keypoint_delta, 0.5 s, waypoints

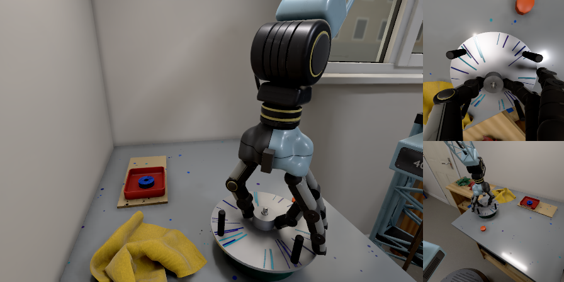R 108 279 332, 0 100 0, 90 1 -43, 35, tips 0 -31 175, 30 97 176, 0 28 177, -30 95 176. Camera 361, 1 38 92, 100 -3 0

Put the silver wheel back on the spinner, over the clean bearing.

R500500500496500501504500499t500499500i500500500m500501500r500500500
